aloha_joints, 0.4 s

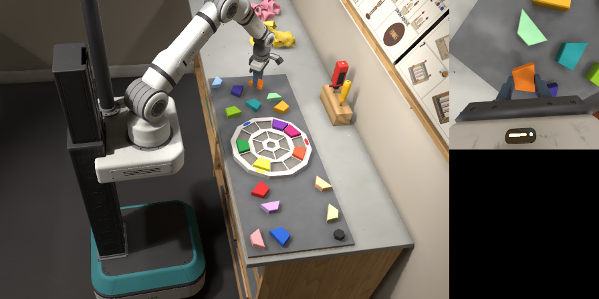R joints -36 54 84 0 42 74, 561 364 66, 0 -1 -100, -62 -79 1, 44. Torso joints 524. Base. Camera 26 -1119 1311, 18 65 -74, 98 -20 6
[-0.629, 0.940, 1.471, -0.005, 0.737, 1.299, 0.40, 0.524, 0.000, 0.000, 0.000]

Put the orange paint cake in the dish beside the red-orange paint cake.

[-0.484, 0.815, 1.674, -0.007, 0.662, 0.910, 0.31, 0.524, 0.000, 0.000, 0.000]
